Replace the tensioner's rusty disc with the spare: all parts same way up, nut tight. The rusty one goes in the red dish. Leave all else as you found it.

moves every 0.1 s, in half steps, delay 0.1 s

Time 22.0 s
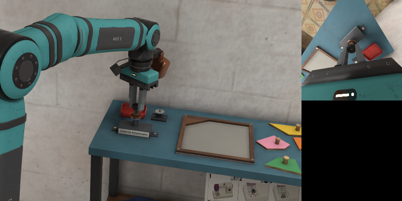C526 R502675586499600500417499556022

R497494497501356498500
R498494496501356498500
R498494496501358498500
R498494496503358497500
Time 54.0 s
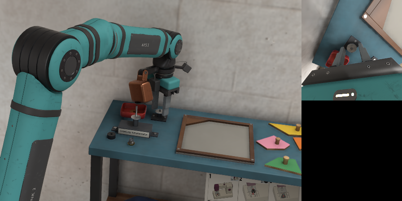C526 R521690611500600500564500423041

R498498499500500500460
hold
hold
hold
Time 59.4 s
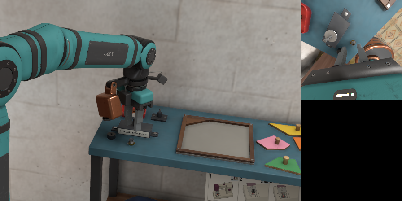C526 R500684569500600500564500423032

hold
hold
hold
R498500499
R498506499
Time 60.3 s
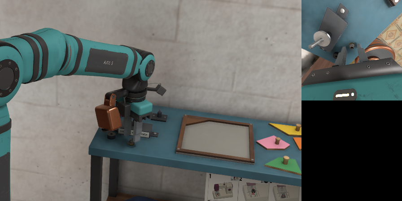C526 R500691568500600500564500423032

R497518497
R498508499
hold
hold
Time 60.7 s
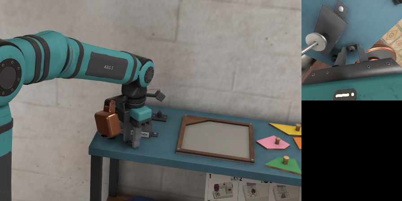C526 R500695568500600500564500423032

R498498499500500500468
hold
hold
hold
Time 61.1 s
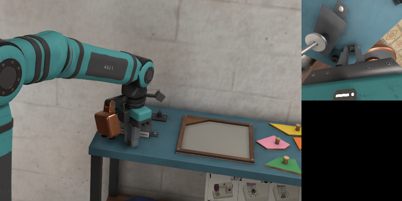C526 R500696568500600500564500423020

R500498497
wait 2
R498494499
R498486499
R498466499
R500446497
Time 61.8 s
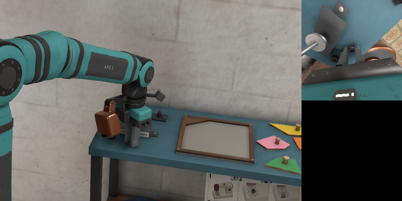C526 R500695568500600500564500423019

R500424500
R501414506
R502406525
R504410548
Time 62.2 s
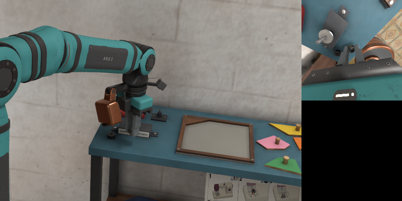C526 R500684569500600500564500423019

R508424572
R510442581
R508468572
R506490552
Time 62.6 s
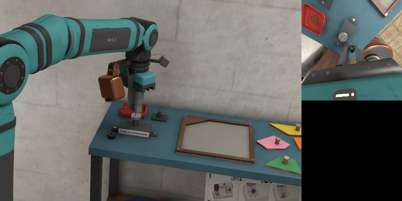C526 R501671579500600500564500423019

R501500527
hold
hold
hold
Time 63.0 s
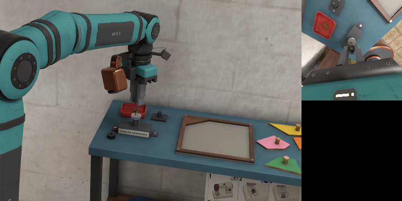C526 R502670586500600500564500424019

hold
R498500499
R498502499
R498508499
R500514497
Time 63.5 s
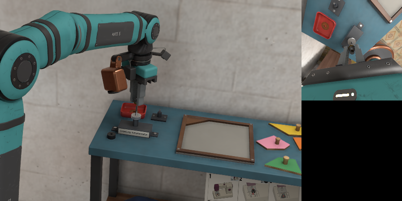C526 R502670586500600500564500423019

R500522497
R500530497
R498536499
R498540499
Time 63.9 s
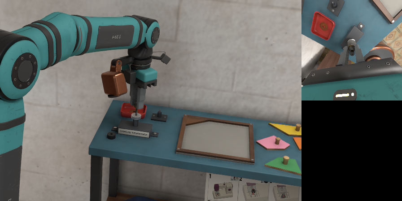C526 R502673586500600500564500423019

R498532499
R498522499
hold
R498502496
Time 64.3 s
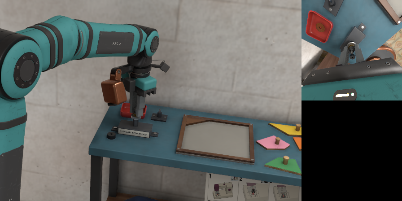C526 R502680586500600500564500423019

hold
hold
R498500499500500500511
R498498499
R498492499
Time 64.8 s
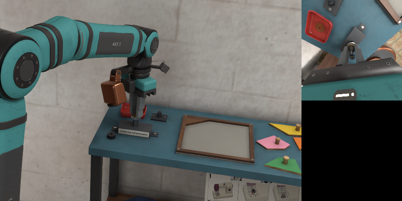C526 R502681586500600500564500423028

R498480496
R498462496
R498446496
R491440495
